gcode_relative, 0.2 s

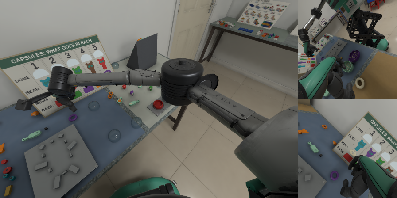R 508 235 77, 0 0 -100, 77 64 0, 20, tips 16 22 107, 17 71 108, 6 44 74, -10 40 66, -21 39 60. L 171 563 78, 2 0 -100, -17 99 0, 29, tips 16 -17 107, 16 -77 107, 6 -44 74, -10 -40 66, -21 -39 59. Base. Head -14 42. Camera 135 -18 489, 63 -18 -76, -24 -97 3

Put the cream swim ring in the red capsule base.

T1 G91 G1 X0.0 Y0.0 Z0.0 A0.0 B0.0 C0.0 S19.6
T2 G91 G1 X0.0 Y0.0 Z0.0 A0.0 B0.0 C0.0 S29.2
M100 (base) -3.6 12.6 0.0
